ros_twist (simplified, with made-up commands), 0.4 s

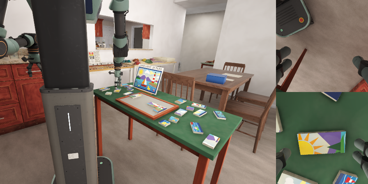R 484 -278 49, 0 0 -100, 94 -33 0, 105, tips 0 -62 146, 12 61 146, -12 60 147. L 291 276 185, 0 0 -100, 47 88 0, 103, tips 0 61 145, 12 -59 147, -12 -59 147. Base. Camera -786 -153 422, 92 -23 -32, -23 -97 5

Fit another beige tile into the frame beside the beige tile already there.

right_twist: {linear: {x: 0.001, y: 0.002, z: -0.071}, angular: {x: 0.00, y: 0.00, z: 0.00}}
right_gripper: {position: 0.091}
right_thumb: {thumb_x: 0.000, thumb_y: 0.009, thumb_z: 0.000}
right_index: {index_x: 0.000, index_y: -0.019, index_z: 0.000}
right_middle: {middle_x: 0.000, middle_y: -0.013, middle_z: 0.000}
left_twist: {linear: {x: 0.000, y: 0.000, z: 0.000}, angular: {x: 0.00, y: 0.00, z: 0.00}}
left_gripper: {position: 0.104}
left_thumb: {thumb_x: 0.000, thumb_y: 0.000, thumb_z: 0.000}
left_index: {index_x: 0.000, index_y: 0.000, index_z: 0.000}
left_middle: {middle_x: 0.000, middle_y: 0.000, middle_z: 0.000}
cmd_vel: {linear: {x: 0.000, y: 0.000}, angular: {z: 0.000}}
